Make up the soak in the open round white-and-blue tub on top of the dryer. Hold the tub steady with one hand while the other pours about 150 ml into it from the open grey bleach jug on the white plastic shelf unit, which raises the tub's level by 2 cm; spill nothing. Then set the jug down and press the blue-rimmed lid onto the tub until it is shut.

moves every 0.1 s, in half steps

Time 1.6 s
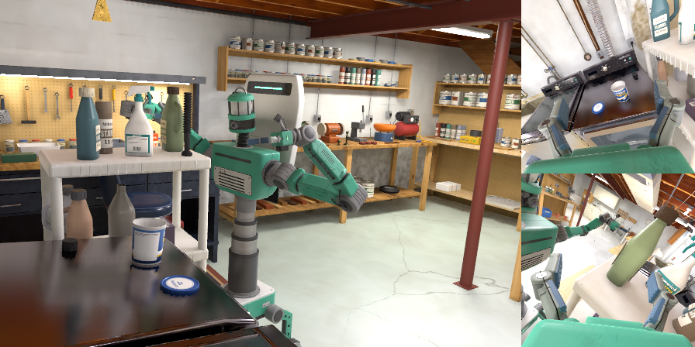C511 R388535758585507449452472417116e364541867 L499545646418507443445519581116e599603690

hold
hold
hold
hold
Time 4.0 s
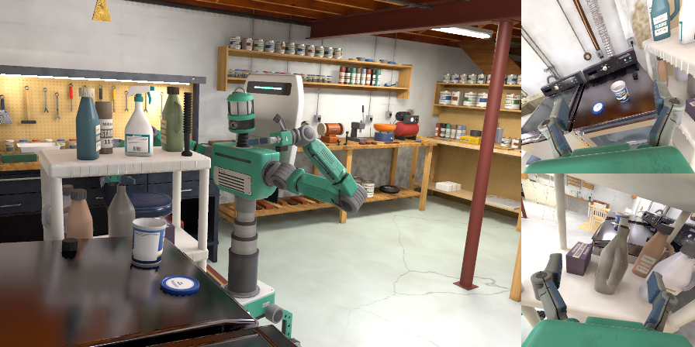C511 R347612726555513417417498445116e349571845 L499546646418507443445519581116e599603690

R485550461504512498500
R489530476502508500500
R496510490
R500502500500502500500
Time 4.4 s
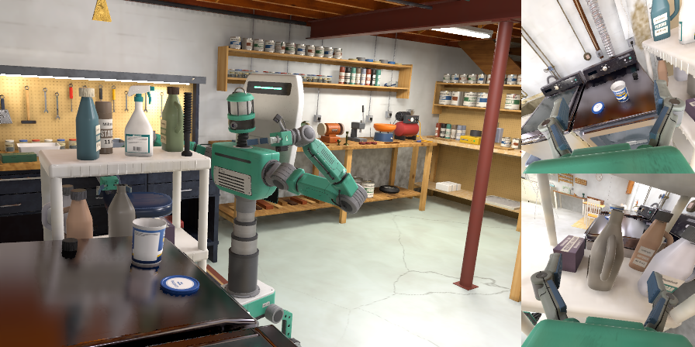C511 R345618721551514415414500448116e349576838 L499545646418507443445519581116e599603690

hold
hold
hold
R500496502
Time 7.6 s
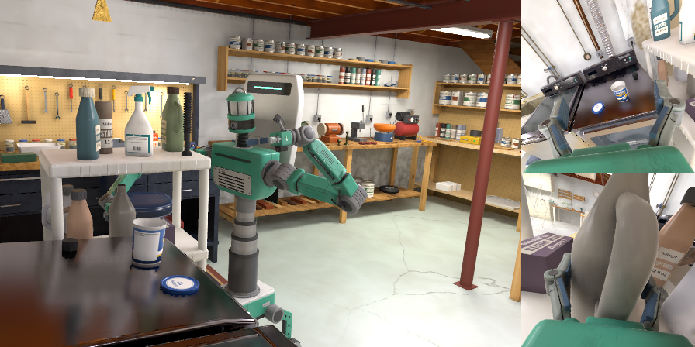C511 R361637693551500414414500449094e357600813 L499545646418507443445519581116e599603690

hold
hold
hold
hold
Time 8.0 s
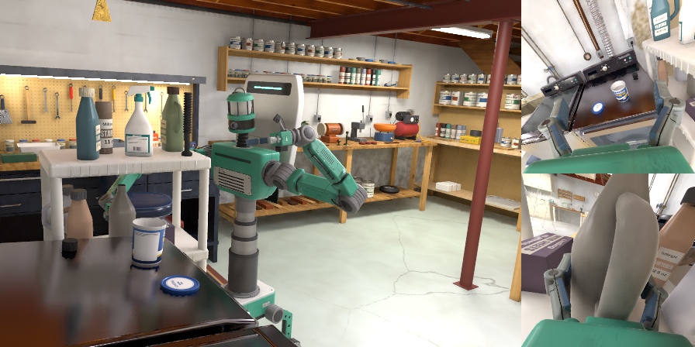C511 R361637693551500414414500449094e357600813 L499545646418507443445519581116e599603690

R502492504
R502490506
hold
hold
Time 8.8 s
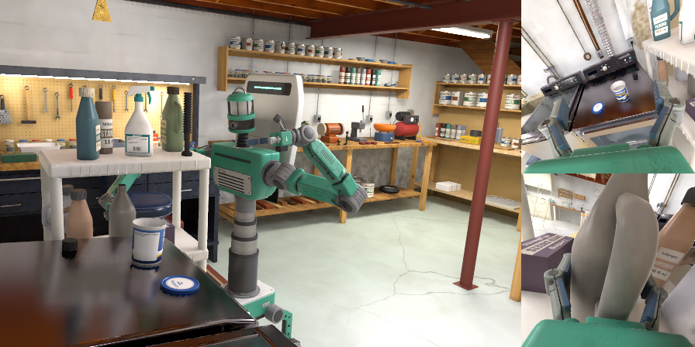C511 R361637693552502414414500448094e357599813 L499546645418507443445519581116e599603690

R496482512510500508500
R493476518518500511500
R489472524525500515500
R485466531527500519500
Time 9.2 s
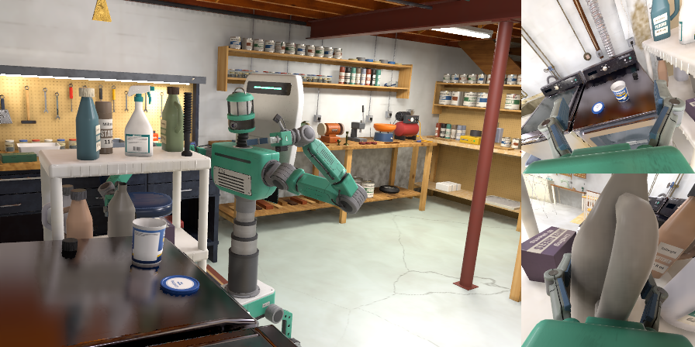C511 R359633697551520416414501448094e356587815 L499546646418507443445519581116e599603690

R477468541527500519500
R464472559523500515500
R453476580514500509500
R445480592508500506500
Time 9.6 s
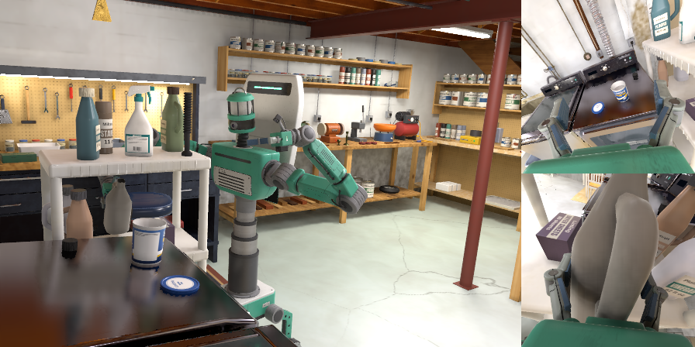C511 R351629710547538421414500449094e356571822 L499546645418507443445518581116e599603690

R441482596
R441484596
R446482598502502502500
R454472598502508502500
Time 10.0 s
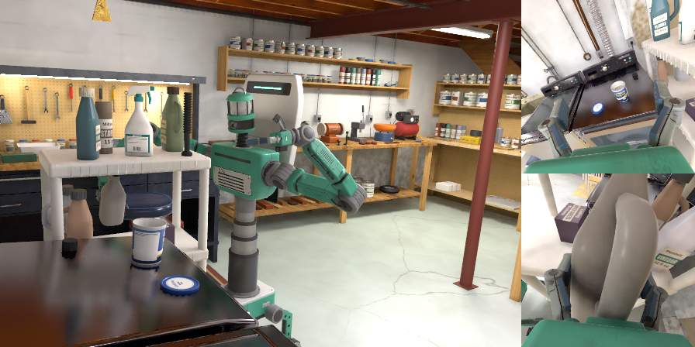C511 R338626731546540421413500450094e353566837 L498545646418507443445519581116e599603690

R465458595502516502500
R481448587500526500500e504458604
R495442576500532500500
R504440562500536500500
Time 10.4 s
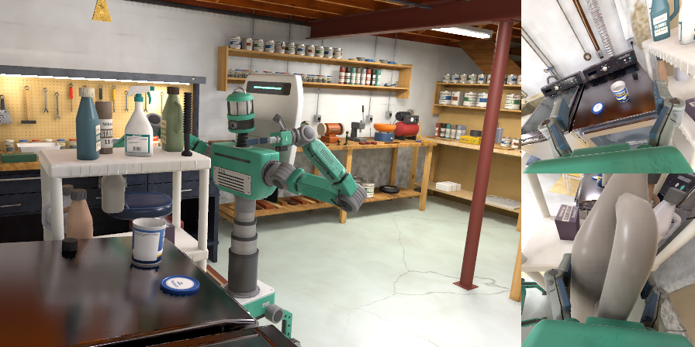C511 R335616748528541413405500469094e354556860 L499545646418507443445519581116e599603690

R514438550500536500500
R520440541500536498500
R521442537500536498500
R521444535500534500500
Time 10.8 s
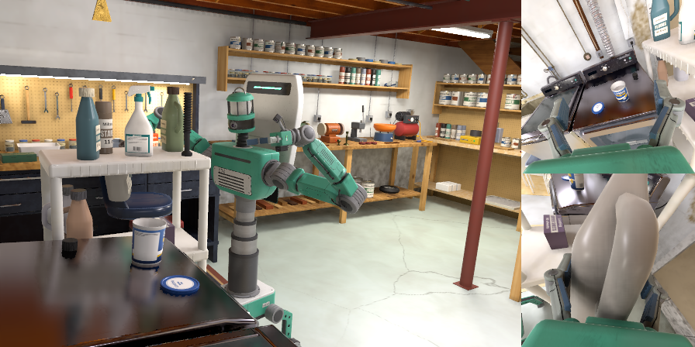C511 R339605756503542409400500497094e361547877 L499545646418507443445519581116e599603690

R521444533500534500500
R519446533500532500500
R517450529498528500500
R513462522498522500500
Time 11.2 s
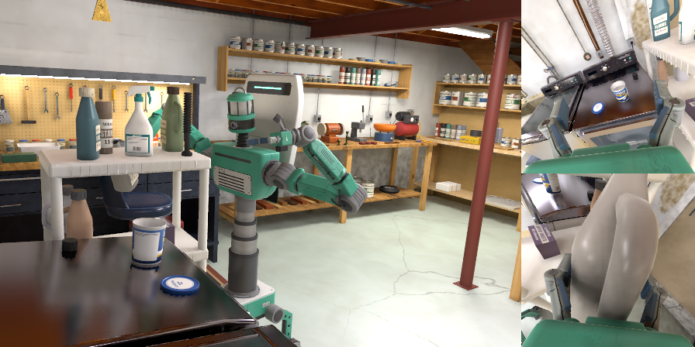C511 R343595762482542411402500520094e369542888 L499545646418507443445519581116e599603690

R509474514498514500500
R504486508
hold
R500494504500500500500
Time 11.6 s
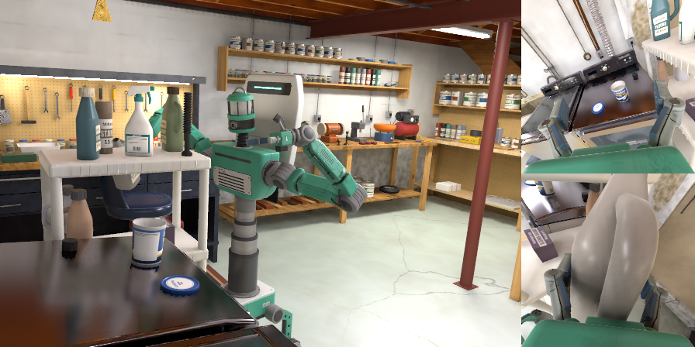C511 R343593763478541412403501524094e370542890 L499545646418507443445519581116e599603690

hold
hold
hold
hold
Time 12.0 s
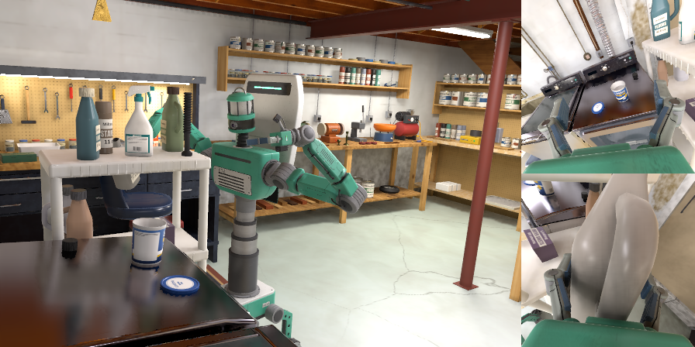C511 R343593763478541412403501524094e370541890 L499545646418507443445519581116e599603690

R500496504
hold
hold
hold
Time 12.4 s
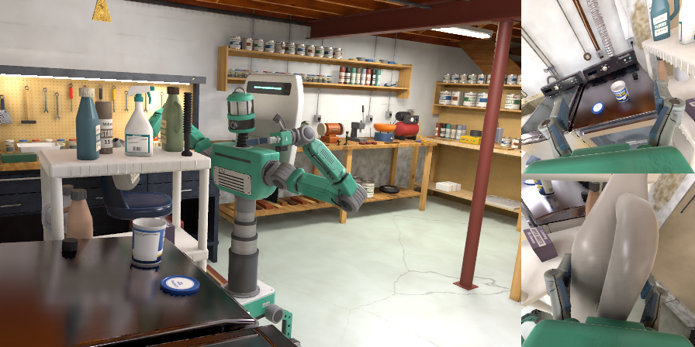C511 R343594763478541412403501524094e370542890 L499545646418507443445519581116e599603690

hold
B497505496
B493512489
B488520482
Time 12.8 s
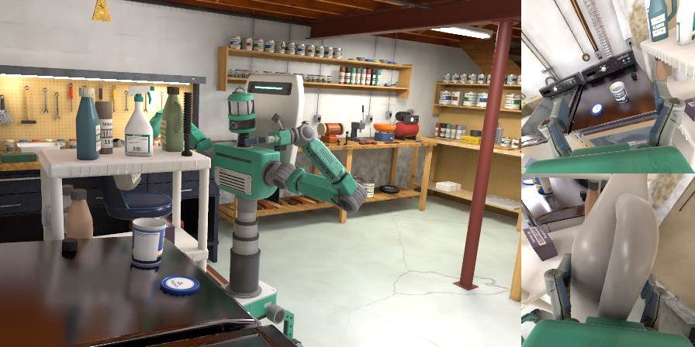C511 R344594767476541412404501526094e374542891 L497545646417507445447519582116e600603688

B484527476
B480535471
B477541465
R508492496 B474546460
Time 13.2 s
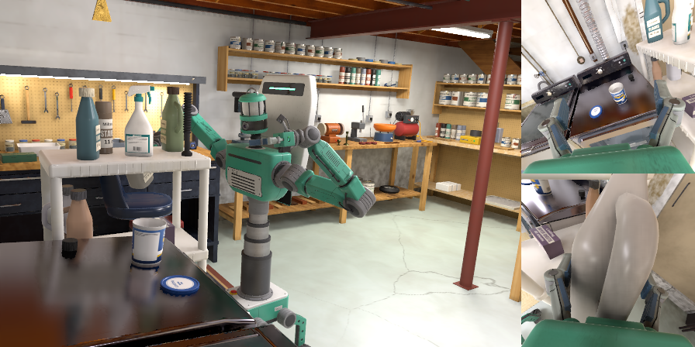C511 R359594774468541415406501535094e397541895 L500545639412507453454519587116e605604674

B471550455
B469554452
B467558449
B466560447
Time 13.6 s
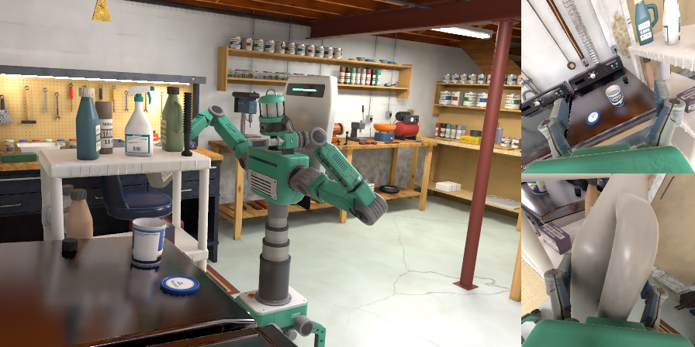C511 R381594784456541420413501549094e435541898 L501545630406507466468519593116e609604649

B466562446
B466562446
B466562446
B466560448
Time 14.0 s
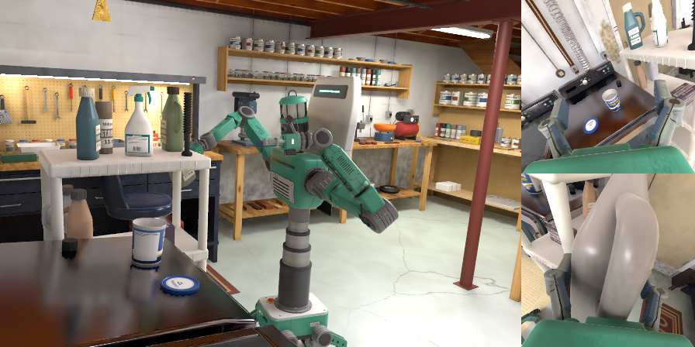C511 R407593793443541428422501562094e478541895 L501544622402507482483519597116e610604622

B468558450
B470554454
B473548457
B476542462
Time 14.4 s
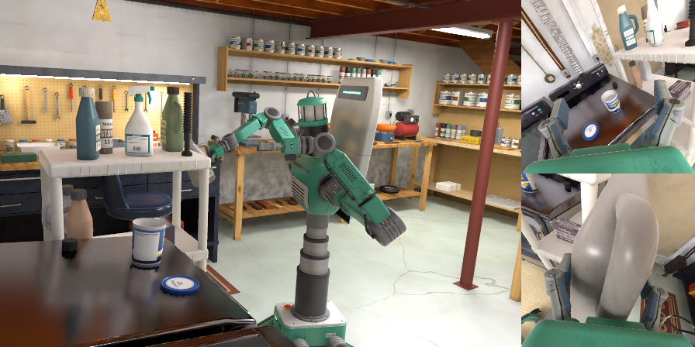C511 R430593792434541437431500572094e515541886 L499545610400507495497518598116e608604597

B479536467
B482529473
B486523479
B490517486
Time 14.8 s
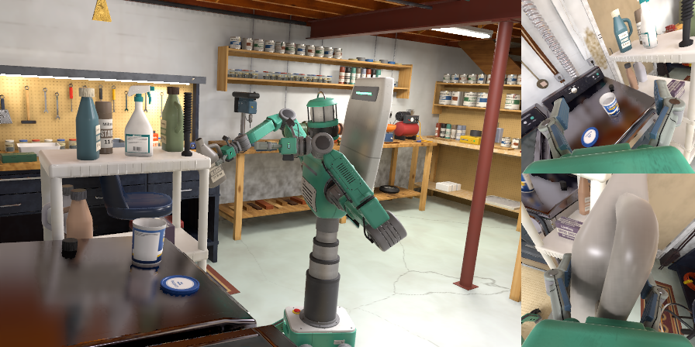C511 R443593794430541442437500577094e537542879 L498545607400507503504519598116e604603583

B495509492
B498504497
B498506500
R500498500 B496514500
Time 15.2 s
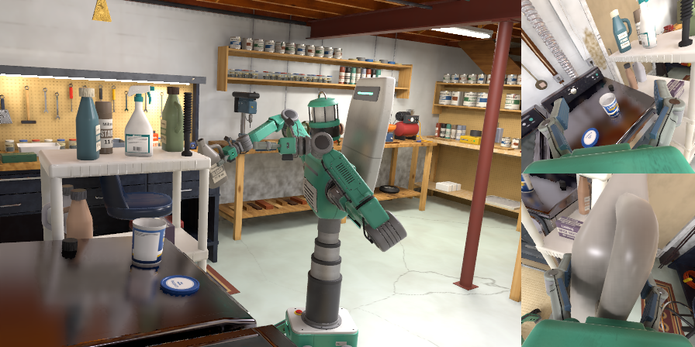C511 R444594794429541442437501578094e541542877 L497544607400507504505519598116e603603580

B493523499
B490530499
B487537499
B485543499
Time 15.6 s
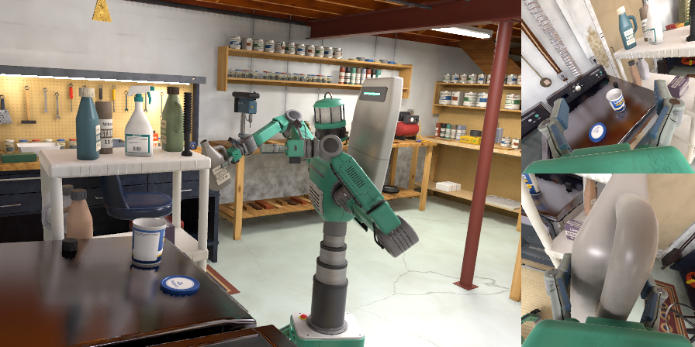C511 R451593780429541443437501578094e546541864 L503545592400507504505519598116e609605568

B483549498
B481553498
B480557498
B479560498
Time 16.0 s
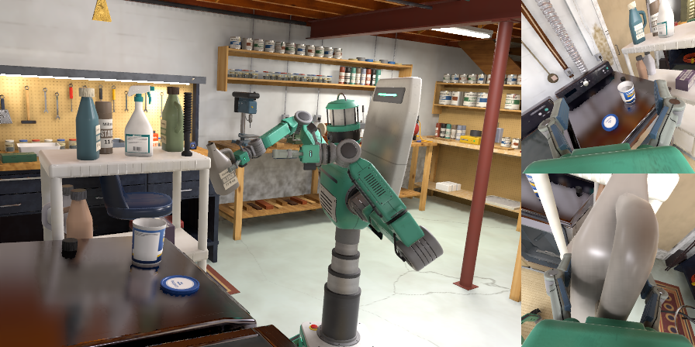C511 R461593758429541443438501578094e556541843 L513545569400507504506519598116e618604546

B477564497
B477566497
B477568498
B476570499
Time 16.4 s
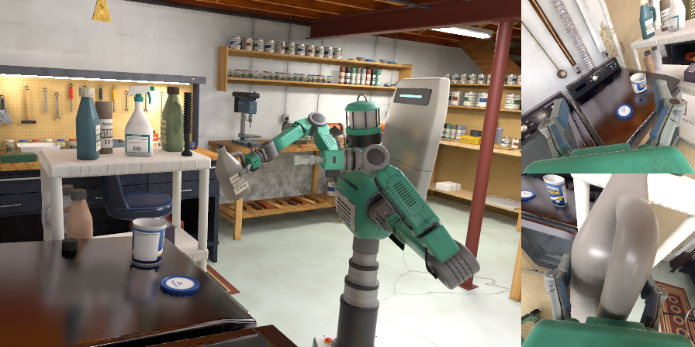C511 R475593731428541444439500579094e570541816 L525544542400507505506519598116e628604519

B477568497
B478565497
B480563497
B481560497
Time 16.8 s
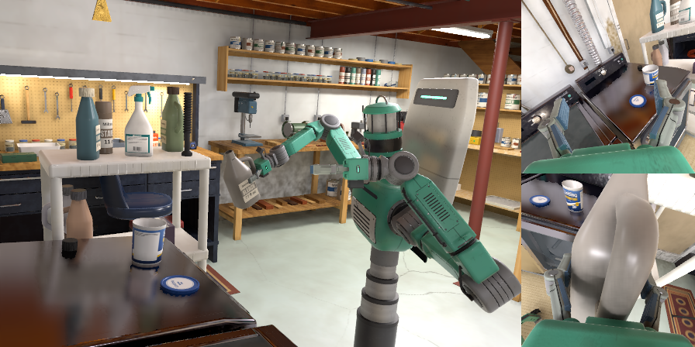C511 R486593705428541444439501579094e583542789 L535544516400507506507519598116e639603491

B482556497
B482551498
B483545498
B485539499
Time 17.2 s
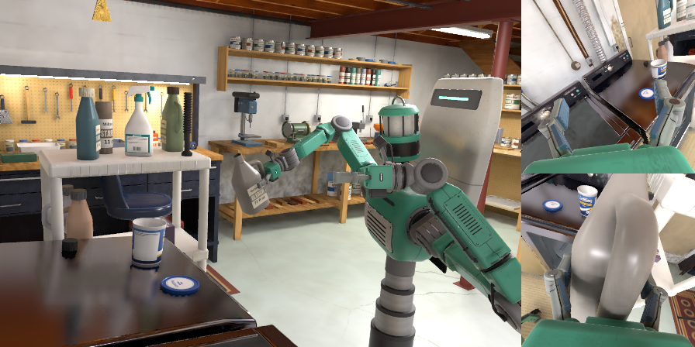C511 R496593685427541445440500580094e594542768 L543545495400507507508519598116e647603469

B488533499
B491526499
B493518499
B496510500
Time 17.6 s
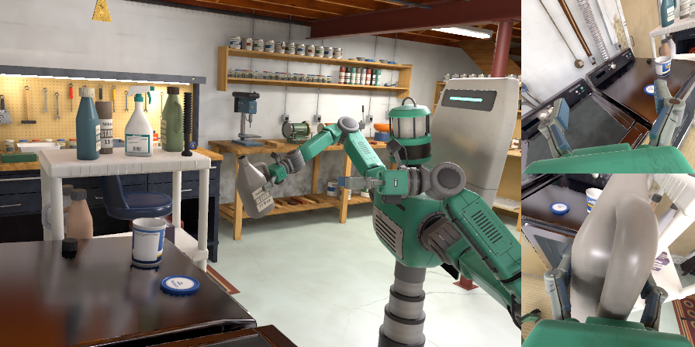C511 R500593675427541445440500580094e599542757 L547545485401507507508518598116e652603457

B500504500
B509504501
B523508503
B536513505
